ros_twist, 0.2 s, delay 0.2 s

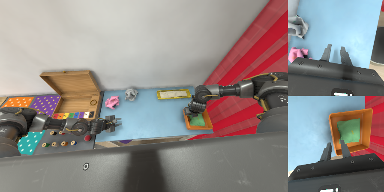R 378 -391 135, 12 -23 -97, -3 -97 23, 29. L 379 165 88, 36 -50 -79, -91 0 -41, 30. Base. Head -5 57. Camera 120 -7 838, 54 -5 -84, -9 -100 0

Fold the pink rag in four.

right_twist: {linear: {x: 0.025, y: 0.173, z: 0.021}, angular: {x: 0.07, y: 0.06, z: 0.55}}
right_gripper: {position: 0.029}
left_twist: {linear: {x: 0.039, y: 0.005, z: 0.014}, angular: {x: 0.06, y: 0.11, z: 0.20}}
left_gripper: {position: 0.033}
cmd_vel: {linear: {x: 0.000, y: 0.000}, angular: {z: 0.00}}
head: {pan: 0.00, tilt: 0.00}
